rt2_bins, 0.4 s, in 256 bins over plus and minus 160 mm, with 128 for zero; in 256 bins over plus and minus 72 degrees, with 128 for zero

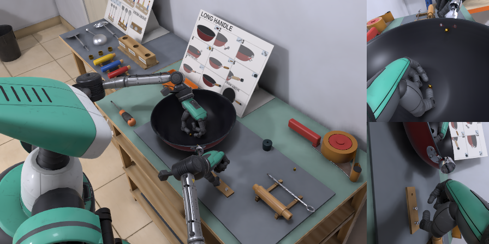R 552 -1 51, 44 -16 -88, 44 89 6, 8, tips 18 31 106, 18 63 108, 6 43 74, -10 40 66, -22 39 59. L 536 244 11, -30 -25 -92, -63 78 -1, 8, tips 18 -30 106, 18 -63 108, 6 -43 74, -10 -40 66, -21 -39 59. Base. Camera 298 -659 952, 17 71 -68, 95 -30 -8

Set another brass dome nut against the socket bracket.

0 128 128 128 128 128 128 235 128 128 128 128 128 128 128 128 128 128 128 128 128 128 128 129 128 127 146 107 126 235 128 128 128 128 128 128 128 128 128 128 128 128 128 128 128 128 128 128
